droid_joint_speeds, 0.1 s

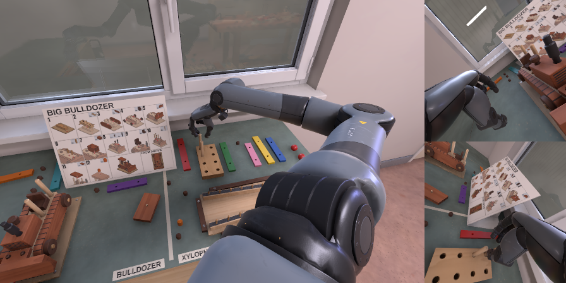R joints -35 78 26 106 92 -49 -18, 445 -551 147, 1 -1 -100, 97 25 1, 24, tips 17 26 123, 25 67 125, 6 67 125, -13 40 66. L joints 40 23 -17 73 57 -53 -28, 742 122 126, 24 -24 -94, -68 65 -34, 35, tips 17 -11 123, 27 -81 125, 6 -44 75, -13 -41 67. Torso joints 676. Base. Head -58 42. Camera 95 -71 638, 39 -63 -67, -85 -53 0

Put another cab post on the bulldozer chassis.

[0.08, -0.04, -0.25, -0.03, -0.12, 0.17, 0.04, 0.75, 0.000, 0.000, 0.000, 0.000, 0.000, 0.000, 0.000, 0.000, 0.000, 0.000, 0.000, 0.000, 0.00, 0.00, 0.00, 0.00, 0.00, 0.00, 0.00, 0.63, 0.000, 0.000, 0.000, 0.000, 0.000, 0.000, 0.000, 0.000, 0.000, 0.000, 0.000, 0.000, 0.000, 0.000, 0.000, 0.00, 0.00, 0.00]
